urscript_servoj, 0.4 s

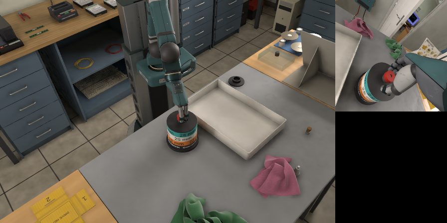R joints 20 9 99 34 0, 585 -175 147, 0 0 -100, 94 -34 0, 48, tips 15 16 125, 21 78 126, 4 79 126. Torso joints 468. Base. Camera 1242 -551 930, -63 31 -71, 49 87 -7
servoj([0.3487, 0.1585, 1.7312, 0.6019, -0.0038])
rq_move(129)
set_thumb([0.015, 0.016, 0.125])
set_index([0.021, 0.078, 0.126])
set_middle([0.004, 0.079, 0.126])
set_torso([0.468])
set_base([0.000, 0.000, 0.0000])

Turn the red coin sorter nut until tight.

servoj([0.3047, 0.1417, 1.7524, 0.5997, -0.0058])
rq_move(133)
set_index([0.020, 0.076, 0.126])
set_middle([0.004, 0.077, 0.126])
